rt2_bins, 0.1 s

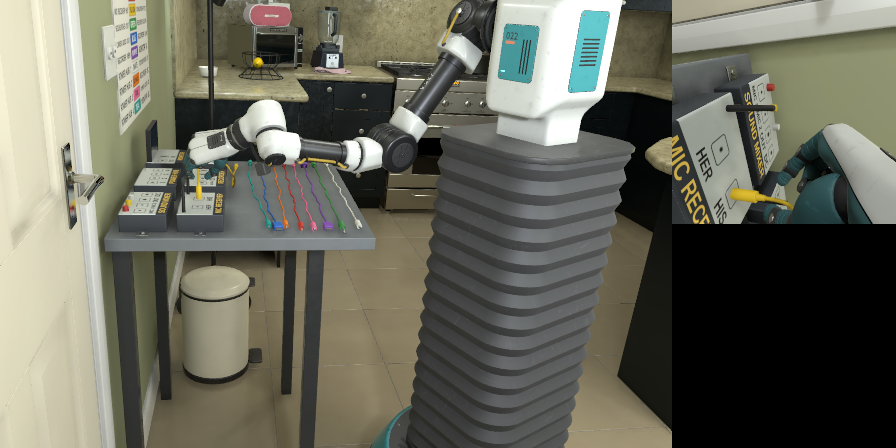R 574 -432 954, -7 -69 -72, 98 -17 7, 10, tips 15 29 124, 15 65 126, 6 44 74, -10 40 66, -21 39 59. Base. Camera 1088 828 1338, -55 -76 -34, -82 56 6

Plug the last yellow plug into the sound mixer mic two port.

0 128 128 141 128 128 128 226 128 128 128 128 128 128 128 128 128 128 128 128 128 128 128 128 128 128
